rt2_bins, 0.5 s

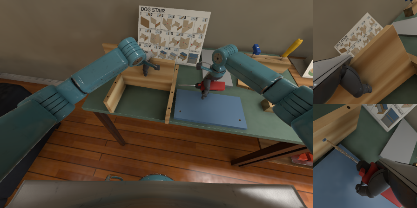R 532 -235 850, -58 11 -81, 79 -20 -59, 0, tips 21 29 123, 20 38 106, 6 31 86. L 621 48 940, 12 -2 -99, -97 19 -13, 11, tips 8 -21 123, 21 -47 124, 4 -48 124. Base. Camera 134 1 1366, 56 1 -83, 2 -100 0

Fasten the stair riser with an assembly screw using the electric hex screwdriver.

0 126 119 146 128 128 128 255 128 128 128 128 128 128 128 128 128 128 128 128 128 128 128 255 128 128 128 128 128 128 128 128 128 128 128 128
